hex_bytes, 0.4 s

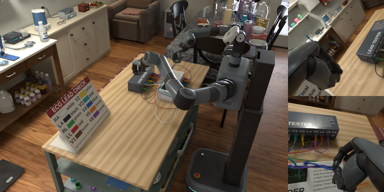R 251 949 1816, -7 94 -34, -58 24 78, 0, tips 15 41 106, 24 47 108, 6 45 64, -14 43 56. L -32 835 1466, -11 98 16, 59 20 -78, 0, tips 14 -41 121, 24 -49 125, 6 -51 125, -13 -52 121. Base. Camera 1129, 0 57 82, 100 0 0

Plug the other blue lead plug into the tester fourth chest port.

90171A745800800800FF48008008008008008008008008008008008007FD804805800800800FFF8008008008008008008008008008008008008008007FC
